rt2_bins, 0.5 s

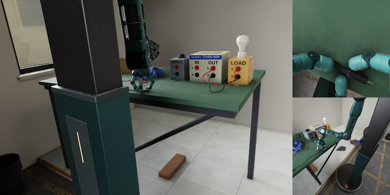R 349 238 -1, 0 3 -100, 12 -99 -3, 26, tips 0 -21 135, 19 11 136, -18 11 136. Base. Camera -435 -523 305, 70 65 -30, 66 -74 -8

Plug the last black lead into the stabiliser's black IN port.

0 128 128 128 128 128 128 225 128 129 128 124 126 128 131 126 128 128 128 128
